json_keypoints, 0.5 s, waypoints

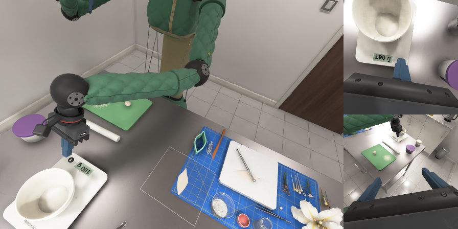R 650 -187 1193, 68 44 -59, 71 -60 37, 110. L 1091 183 968, 38 -2 -92, -6 -100 0, 0. Camera 1203 528 1476, -63 -22 -74, -46 87 14
{"right": {"points": [568.2, -239.7, 1263.5, 603.6, -147.6, 1169.3, 695.7, -226.1, 1216.7]}, "left": {"points": [1045.3, 185.2, 1078.8, 1090.8, 172.9, 968.0, 1091.9, 192.8, 968.0]}}

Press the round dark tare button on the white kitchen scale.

{"right": {"points": [567.6, -239.4, 1263.8, 603.1, -147.3, 1169.5, 695.1, -225.8, 1217.2]}, "left": {"points": [1050.9, 185.4, 1044.1, 1096.8, 173.1, 933.4, 1098.0, 193.1, 933.5]}}
